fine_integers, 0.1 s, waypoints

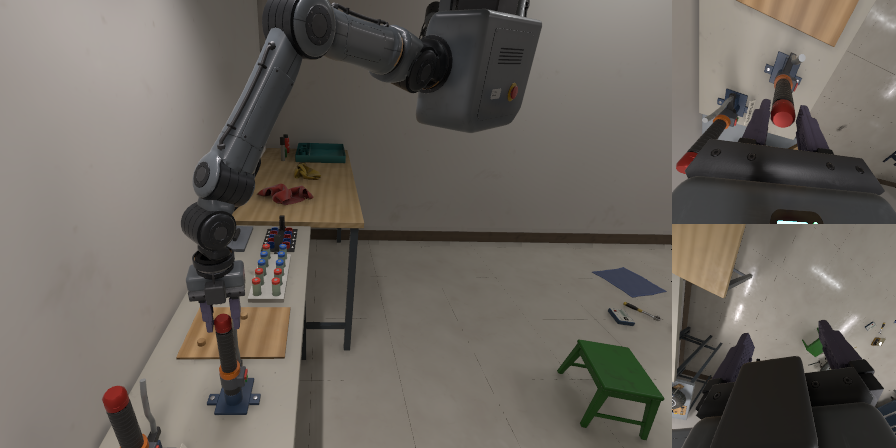R 448 -431 1351, 0 0 -100, 0 -100 0, 94. L 6 780 1011, 0 0 -100, -50 -87 0, 38. Base. Camera -512 975 1487, 65 -61 -45, -67 -74 3
44800,-43081,135131,31416,0,2,9400,586,77956,101102,30318,-8114,-31,3805,0,0,0

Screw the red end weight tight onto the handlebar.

44791,-43086,135085,31416,-1,2,9400,557,78032,101044,31346,-1447,-19,3806,-4,9,0
